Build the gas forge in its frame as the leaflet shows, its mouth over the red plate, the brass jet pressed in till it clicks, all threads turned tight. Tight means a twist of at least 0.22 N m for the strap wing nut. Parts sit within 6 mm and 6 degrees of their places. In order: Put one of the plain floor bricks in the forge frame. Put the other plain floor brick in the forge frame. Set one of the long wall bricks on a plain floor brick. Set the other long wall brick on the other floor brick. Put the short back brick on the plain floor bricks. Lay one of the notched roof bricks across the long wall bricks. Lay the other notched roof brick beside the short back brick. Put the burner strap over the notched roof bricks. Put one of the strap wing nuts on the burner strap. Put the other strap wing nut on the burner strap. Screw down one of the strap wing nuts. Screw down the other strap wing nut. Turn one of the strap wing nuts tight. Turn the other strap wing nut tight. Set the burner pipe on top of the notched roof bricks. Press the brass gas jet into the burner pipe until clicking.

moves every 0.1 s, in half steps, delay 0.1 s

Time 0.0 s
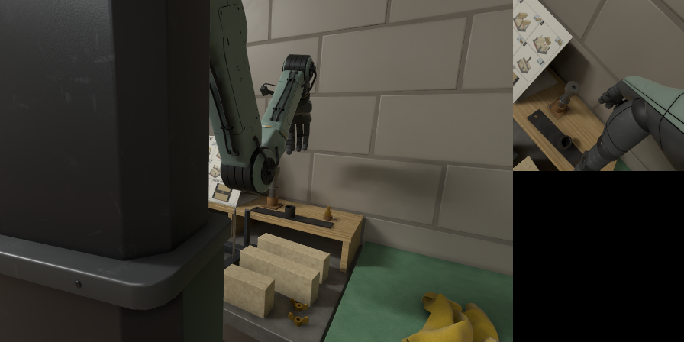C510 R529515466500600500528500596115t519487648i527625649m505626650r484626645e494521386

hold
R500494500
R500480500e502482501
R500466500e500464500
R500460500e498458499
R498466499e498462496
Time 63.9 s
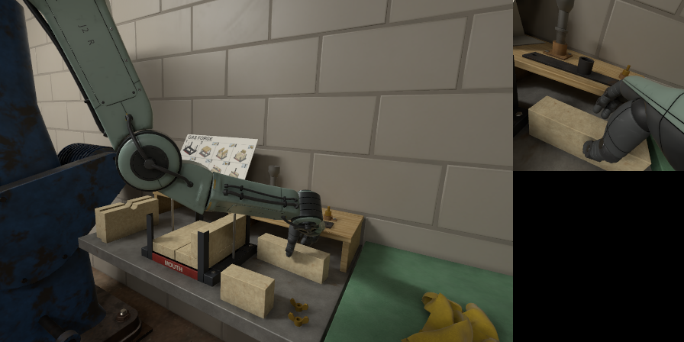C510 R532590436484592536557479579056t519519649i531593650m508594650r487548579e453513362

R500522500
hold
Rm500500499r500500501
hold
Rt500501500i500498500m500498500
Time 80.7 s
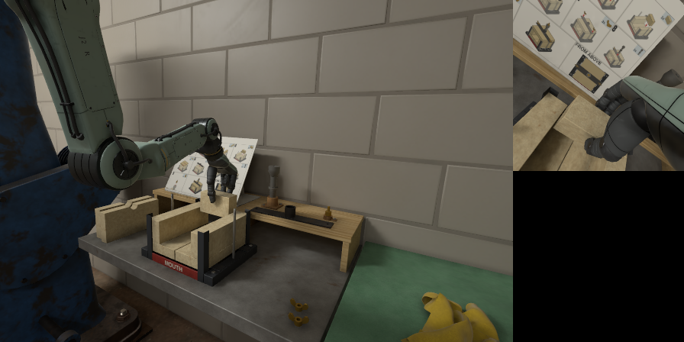C510 R466563474495600492550509586044t519524648i531587650m508588650r486552567e427518371

R500548500
R500550500
R500542497
R500530497
R498520499
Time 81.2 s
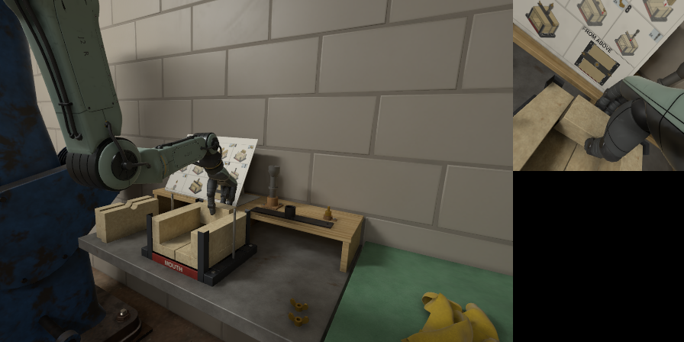C510 R466574474495600492550510586044t519524648i531587650m508588650r486552567e427518370

R500510500
R500502500
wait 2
R500504500t501515497i499493499m500492498
R500502500t500501500i500501500m500500501
R500500497t500499500m500501500
R500498497i500501500
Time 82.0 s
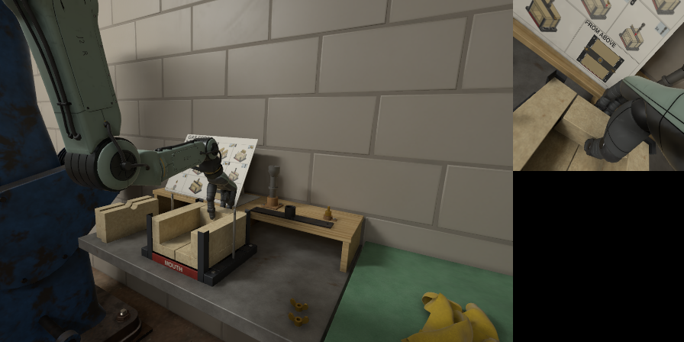C510 R466577474495600492550509586047t519522649i531588650m508588650r486552567e426518370

R498486499m500501499
R497470500t500499500i500501500
R485450505502492501500t500495500i500505500m500504500r500500501
R467438511503482503500t500494500i500506500m500506500r500498505
R441436515503472505500t501497500i500505500m500505500r500499506
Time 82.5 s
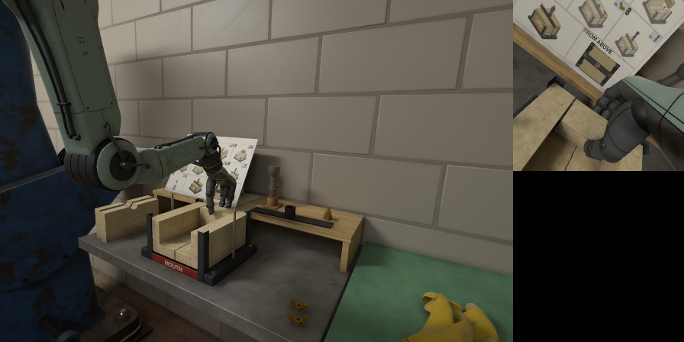C510 R464569474495600493546509588054t519519649i531592650m508592650r486552568e426518370

R422442519505462507500i500501500m500502500r500499506
R411452520505458507500m500499500r500499506
R403460516505456510500t500501500r500499505
R400468514506454511500r500498505
R399476512508452509500
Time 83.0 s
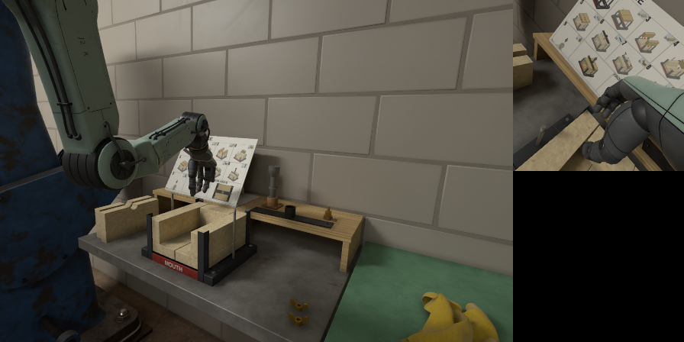C510 R441555479491600495510506599058t520517649i531594650m508594650r486550577e424518371

R396488513509452511500
R396500513511450512500
R399514512514450512500
R399524512518450510500
R402536512519452509500
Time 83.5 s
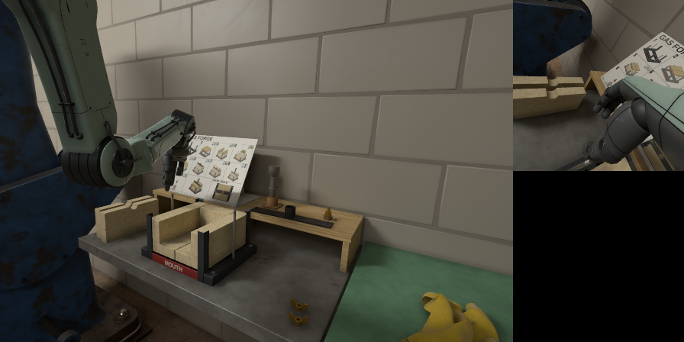C510 R413555482485599500464495593057t519518649i531594650m508594650r486548580e422517373

R403542511522452508500
R403546511522452508500
R406546511523454507500
R414546510523456504500
R424542508520462504500
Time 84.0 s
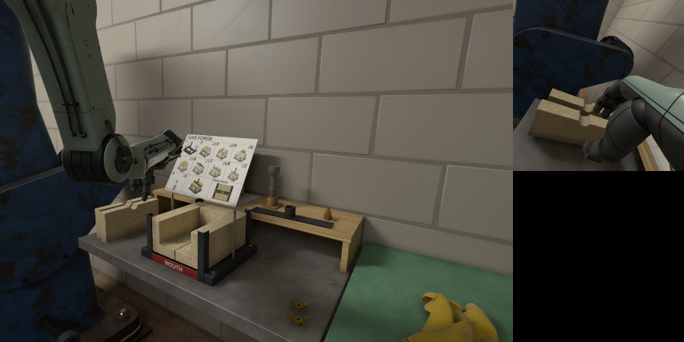C510 R388565485478597510431478569057t519518649i531594650m508594650r486548580e420517377

R442532505514472505500
R465520504510482504500
R485510502
R494504500
R498500499500500500500
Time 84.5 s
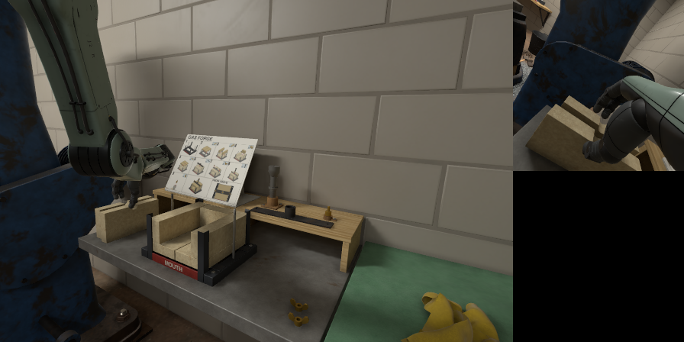C510 R375572487473595515418469548057t519518649i531594650m508594650r486548580e418515383

hold
R500500500t500502500i500498500m500498500
R500506500t500505500i500495500m500495500
R502508501t500508500i500492500m500492500
R502510501t500509500i500495500m500495500
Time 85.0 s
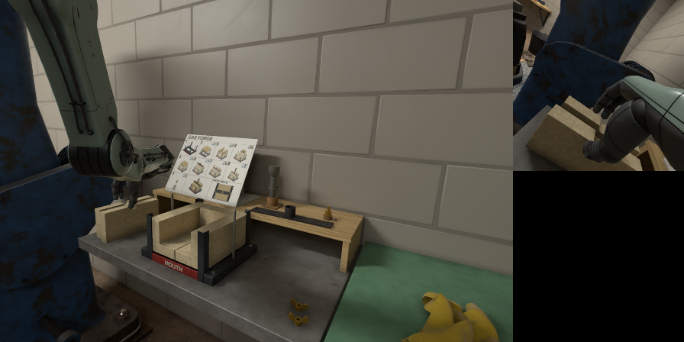C510 R375573487473595515418469548051t520521649i531591650m508591650r486548580e418515383

R501512498t500504500i500495500m500495500
R501516498t500503500i500496500m500496500
R500520500t500501500i500499500m500499500
R500522500t500508498i499496499m500496499r500500498
R501522498t500501500i500499500m500499500r500500501
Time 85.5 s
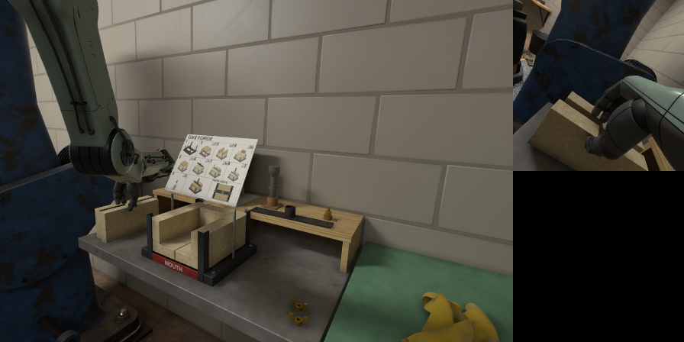C510 R375577487473595515418469548038t520527649i531584650m508584650r486548580e418514384

R507516495t500503500i500497500m500498500r500501500
R512510492t500504500i500497500m500497500r500500497
R516512490t500499500i501500500m501500500r500500501
R518518495i500501500r500500501
R525528517t500496501r500500502
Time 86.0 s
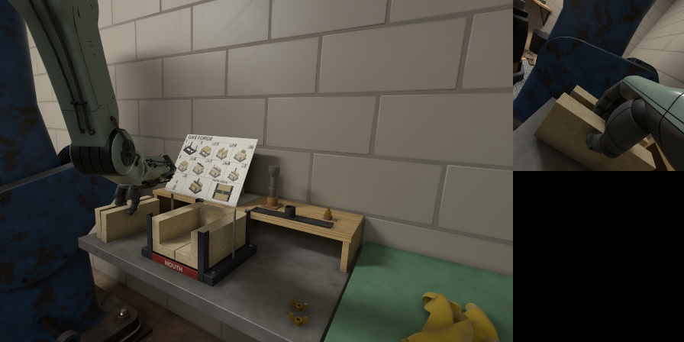C510 R377582486473595515418469548032t520531648i531583650m508583650r486548579e419514384

R530528539m500501500
R519516533t500499500
hold
R501498498501500498500
Rm500499500
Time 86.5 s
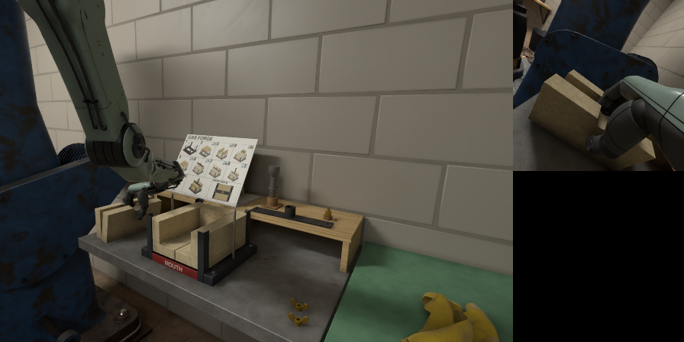C510 R382586491473595515418469548036t519528648i531584650m509584650r486548580e421511392

hold
hold
Rt500503500i500497500m500497500
Rt500504500i500495500m500495500
Rt500504500i500495500m500495500
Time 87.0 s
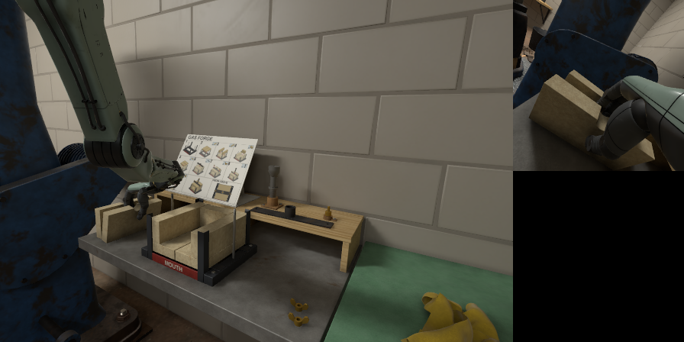C510 R382586491473595516418469548033t520530648i531582650m509582650r486548580e421511391

Rt500504500i500495500m500495500
R500500500t500504499i500498499m500498499
Rt501516496i499493498m499493497r500500497
Rt503526492i498489496m499489495r500500496
Rt503528491i498487496m499487495
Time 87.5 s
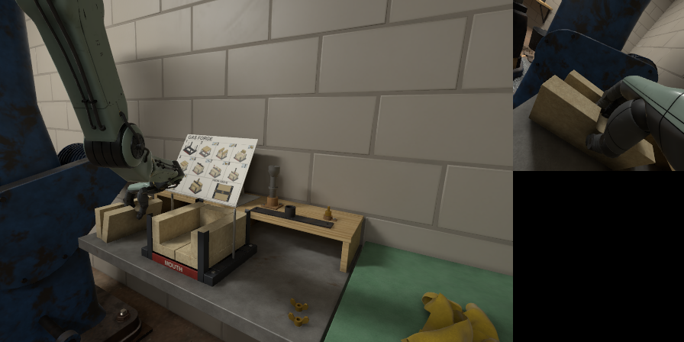C510 R382586491473595516418469548027t519532648i531579650m508579650r486548578e421511391

R500494500t503528491i498486496m499486495r500500497
R500482500r500500497
R501464493497504500500r500500497
R506444481494512500500r500501497
R509436468490518502500r500501497
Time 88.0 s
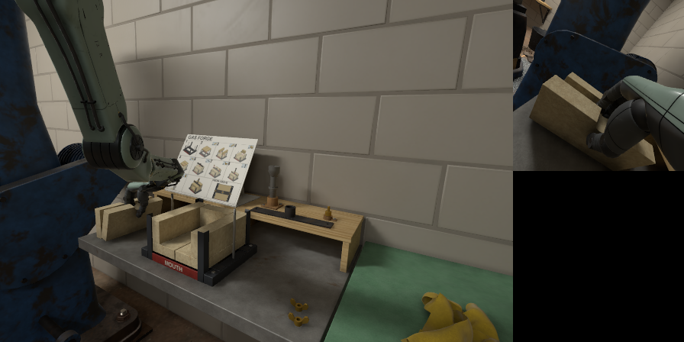C510 R382582490474595514419470550026t519533648i530578650m508578650r486549573e420514386

R510426461487520502500
R511424460486520501500i499487496r500501497
R514426457483524498500
R515426452480528498500
R519424445477532499500r500502498
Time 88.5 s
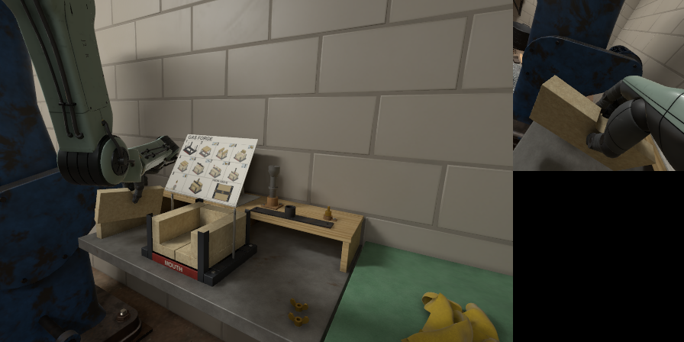C510 R385565480476597508430477567026t519532648i530578650m508578650r486550569e419518373

R526424437476534497500
R534430431474538496500
R542438433471542493500
R555448437471546493500
R567456442471546493500
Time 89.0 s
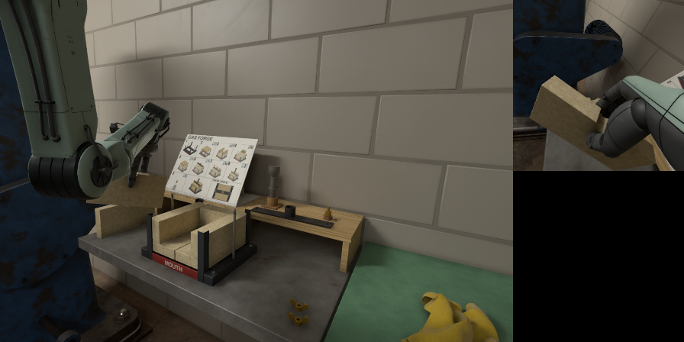C510 R395545460480598492462499592026t519533648i531578650m508578650r486552567e419520357

R580468448473546492500
R589478456474546490500
R594490463475544492500
R597498468477542493500
R600508471475540492500
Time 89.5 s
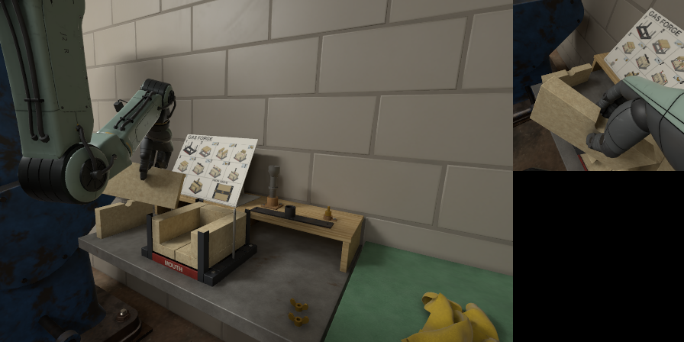C510 R415539448480596480501520598026t519533648i531578650m508578650r486552567e419520355

R599518472474540490500
R590528476472538489500
R581532480472534489500
R562526487478526492500
R542518492485518492500
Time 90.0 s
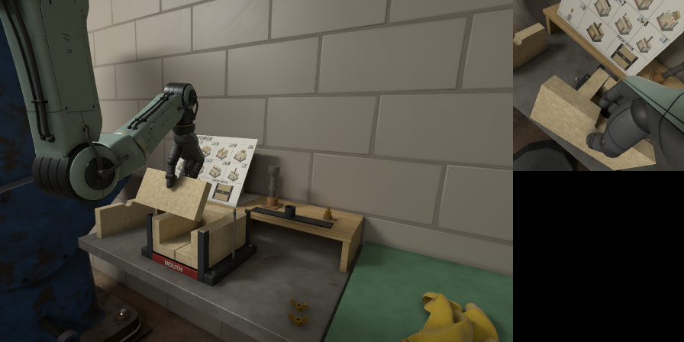C510 R442546440476591466540542582026t519533648i531578650m508578650r486552567e422520360

R522510496491508495500
hold
hold
hold
R502504501494500500500
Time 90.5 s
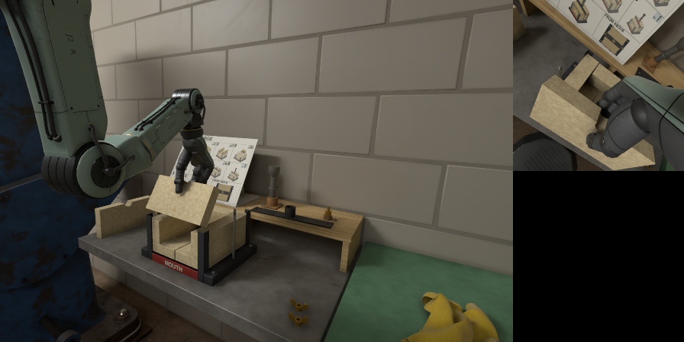C510 R445548439476590462545544577026t519533648i531578650m508578650r486552567e423520361

R502510501489498504500
R500512503489498506500
R500512503492498506500
R500512500
R500510500
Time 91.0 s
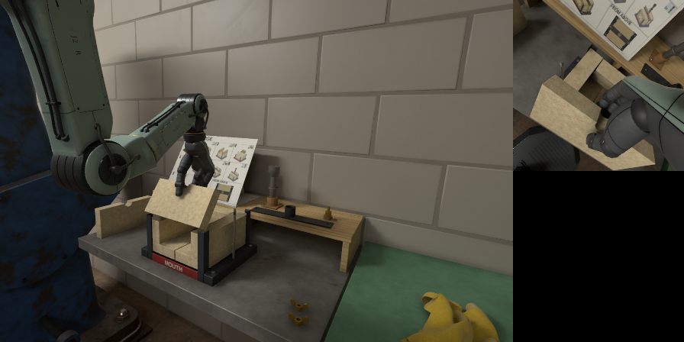C510 R445551439474586456543551574026t520533648i531578650m508578650r486552567e424519365

hold
hold
hold
R502502501497500500500t501522493i499490497m500490496
R503504505t500507498i500497499m500497499
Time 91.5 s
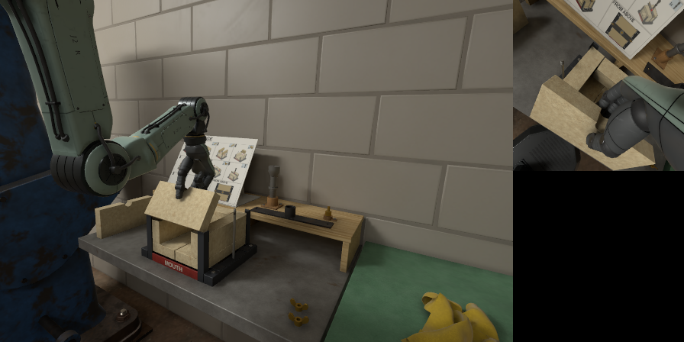C510 R446553439474586455542552574026t519533648i531578650m508578650r486552567e424519365

R505504507497502500500t500499500i500501500m499500500
R505506507499502502500m499500500
R503506505499500502500t500499500
R505506504496500502500t500499500i499500500m500500499
R503508503t500497500i500502500m500502499
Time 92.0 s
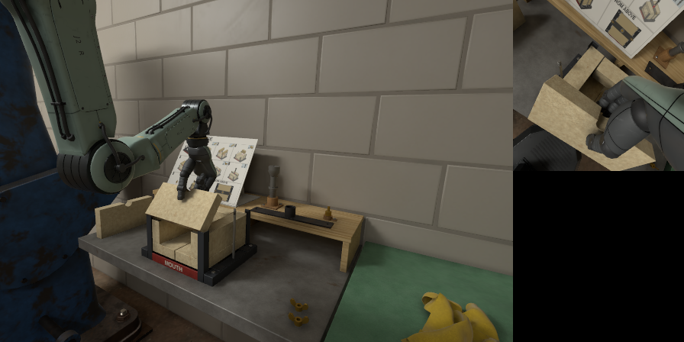C510 R447554441473584454542554573030t519531648i531581650m507580651r486552567e425519367

R503510505496502502500t500493500i500507500m501507499r500498504
R509514511495502503500t500491500i500511499m501511499r500498506
R514518517493500505500t500490500i500514499m501513499r500499506
R511520515490500505500t500490500i500515499m501514499r500499507
R506518511489500506500t500491500i500513499m500513499r500500503
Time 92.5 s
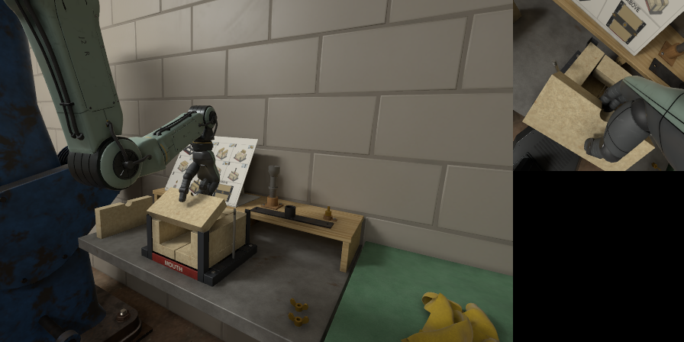C510 R448558443470581449541559569052t519522648i531594650m508593650r486550572e427517372

R503516505492500506500m500508499r500500503
R503516505492500506500r500499503
R503518503490500505500i500498501m500498500r500499504
R503518505490500505500i500496501m500496500r500499504
R503520505493500505500i500494501m500494500r500499504
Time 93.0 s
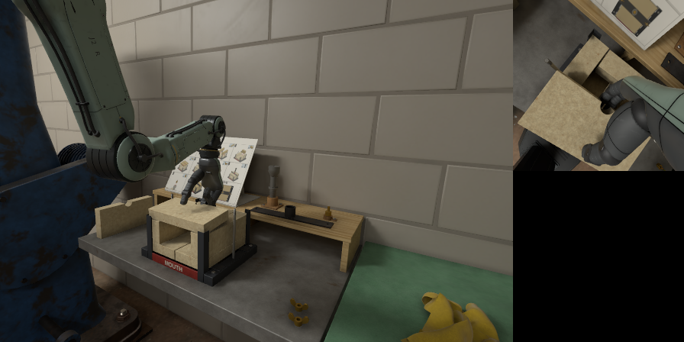C510 R450564445465572440537570562075t519513648i530608649m509607649r486549579e431515380

R505518507493500505500i500493500m500492500
R503516505495500503500i500494500m500493500
R502514504m500495500r500500501
R505510507i500498501m500498501
R508502512504500498500m500500501r501500500
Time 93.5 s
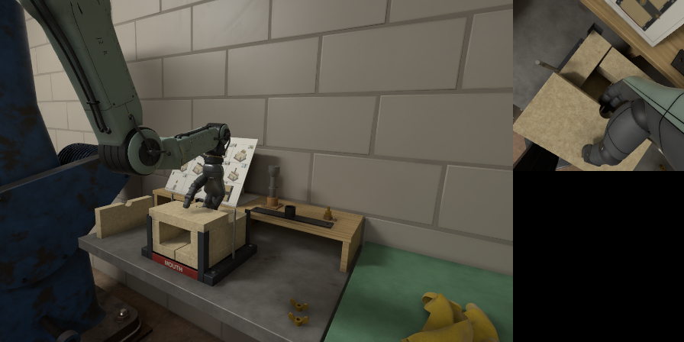C510 R451567447463568436535574558067t519513648i530600649m509599649r487548582e433513384

R510490516512500495500r500500499
R510482516515500492500r500501498
R506488508511500494500
hold
Rr500500499
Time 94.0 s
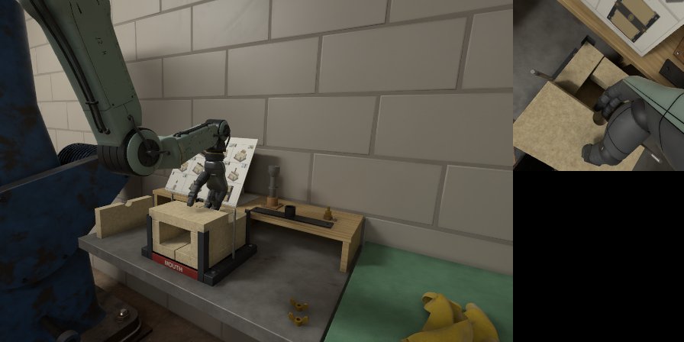C510 R453566450466574442538567564066t519513648i530599650m509599650r487549580e432514383

hold
R499496502501500498500
R496482499511500494500
R491472492522500487500
R486480480522500487500
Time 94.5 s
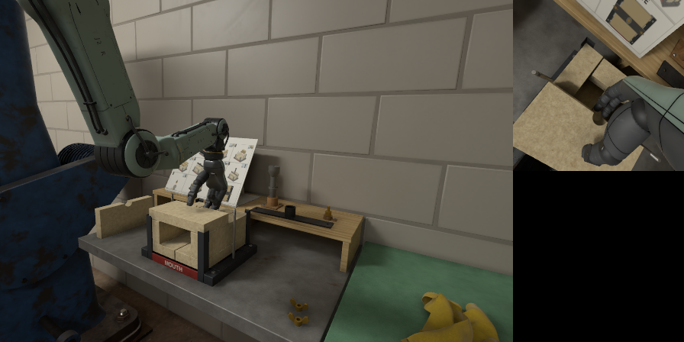C510 R453564451469579447540561568066t519513648i530599650m509599650r487549580e430516378

R483494471516500490500
R487502478511502494500
R494502489
R502502501500500500500m499495499
R506500511i501499499
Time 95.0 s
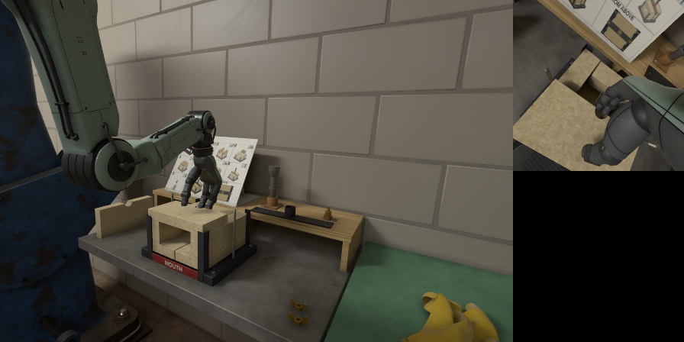C510 R450562447475587457545549575068t519513648i530599650m509602650r487549580e426518369

R505498510m499495499
Rm500498500
Rm500501500
hold
R500496500t500502500i500498500m500499500
R502484501505500497500t500506500i500494500m500494500
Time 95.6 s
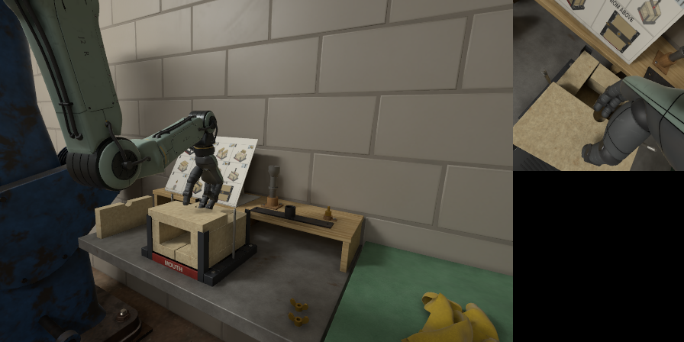C510 R451562449475587457544550574066t519513648i531598649m508598649r487549580e426518371

R499470507510498495500t500509500i500491500m500491500
R483458517517490496500t500511500i500489500m500489500
R462452531523480498500t500502500i499500500m500499500
R438462544521468503500t501510499i499496500m500496499r500500498
R419476554520458507500t500499500i500499500m500499500r500500501
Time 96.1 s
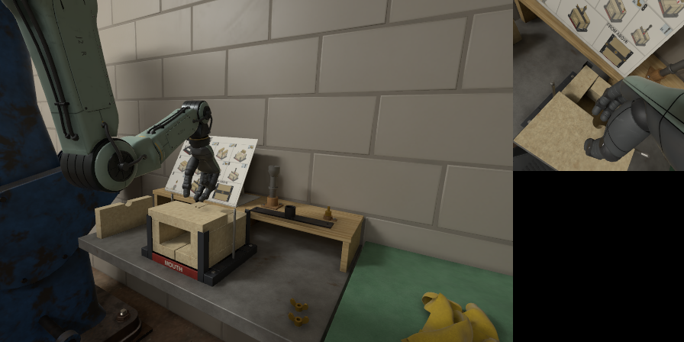C510 R446552454481593468537537585047t519523648i531590649m508589649r487549580e425518369

R410490557519454509500t500503500i500496500m500496500r500500501
R407500557519454509500t500501500i500499500m500500501r500500501
R407510554520454507500t501513498i499495500m500495499r500500497
R407516554520452507500t500501500i500499500m500499500r500500499
R407520554519452506500t500504500i500498500m500497500
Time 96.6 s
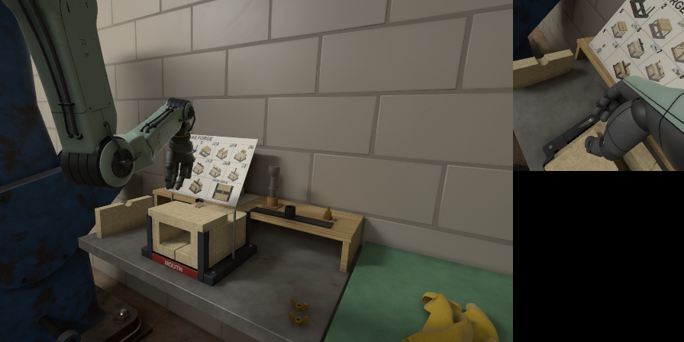C510 R421552470488597477494522597033t520532647i530584649m508584649r487549578e422517374

R407522554519452506500t499494502i501501501m500502501r500500502
R406524553517452505500t500496501
R409524553519452503500
R409526553517452502500
R410528551516452500500
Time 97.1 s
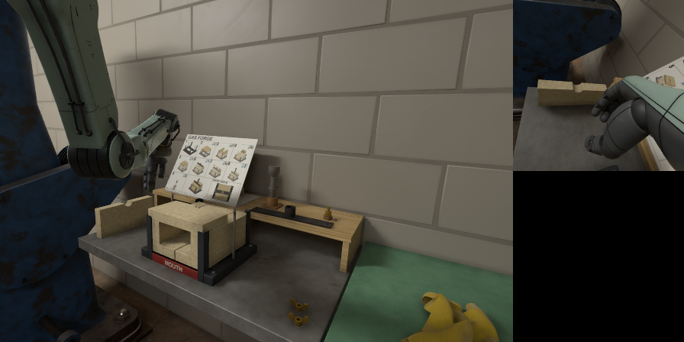C510 R396558485493599488450507586039t520527649i531585650m508585650r487549580e418514385

R410534551514454499500
R414544550513456498500
R425548543511460499500
R437548538510466498500
R455538527507474498500
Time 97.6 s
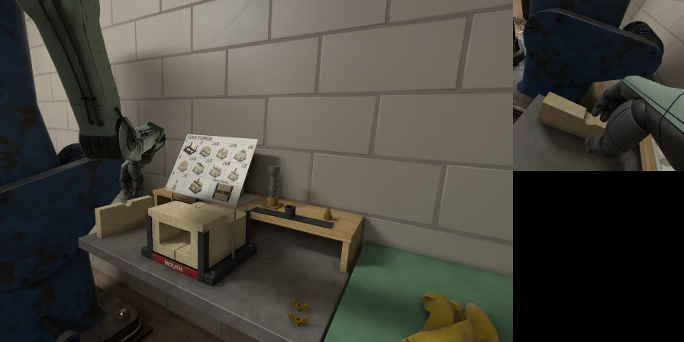C510 R374569498499600497419501559039t520527649i531585650m508585650r487549580e411505403

R470526516506484500500
R485516508504492501500
R496506502
hold
hold
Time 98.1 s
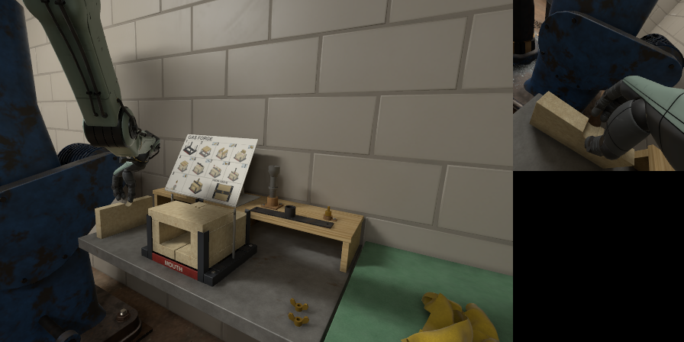C510 R368574502500600500413500549039t520527649i531585650m508585650r487549580e410502408

R502512501
R500526503
R500536503
R502540501501500498500
R501536498
